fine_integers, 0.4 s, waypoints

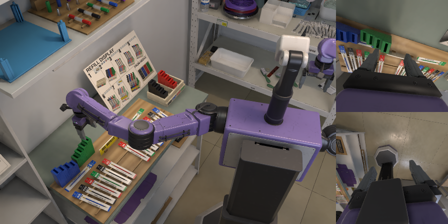R 383 -183 297, 0 0 -100, 0 -100 0, 94. L 3 771 154, 0 -1 -100, 98 -21 0, 70. Base. Camera -791 170 1265, 66 18 -73, 25 -97 -1
38263,-18280,29670,-31393,-16,-14,9400,325,77100,15356,24396,19705,-19,6987,0,0,0

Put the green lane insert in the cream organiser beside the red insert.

38298,-18266,29668,-31400,-17,-16,9400,-2883,78524,13732,25519,18318,-117,6987,5,2,-1
